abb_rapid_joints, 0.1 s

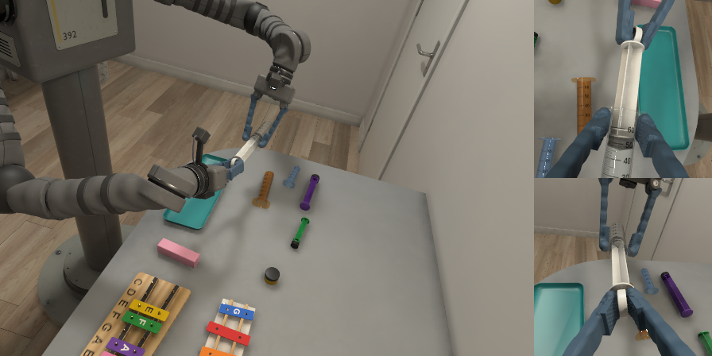R joints 31 18 -25 90 -116 89 72, 551 12 136, 3 94 -35, 93 11 35, 8. L joints 67 47 -67 101 -112 90 -61, 536 132 146, 1 -49 -87, -99 -11 5, 31. Camera 879 -593 688, -28 72 -64, 86 49 17
T_ROB_R: MoveAbsJ [31.4,18.2,-24.8,89.5,-116.1,88.6,71.6], vmax, fine, tool0;
T_ROB_R: g_MoveTo 7.6;
T_ROB_L: MoveAbsJ [67.4,46.6,-67.2,100.5,-112.1,89.8,-60.6], vmax, fine, tool0;
T_ROB_L: g_MoveTo 30.8;

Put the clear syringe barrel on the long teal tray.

T_ROB_R: MoveAbsJ [31.5,16.4,-25.9,89.5,-116.6,87.7,72.5], vmax, fine, tool0;
T_ROB_R: g_MoveTo 0.5;
T_ROB_L: MoveAbsJ [66.9,45.5,-67.0,100.5,-111.7,88.8,-60.3], vmax, fine, tool0;
T_ROB_L: g_MoveTo 26.5;
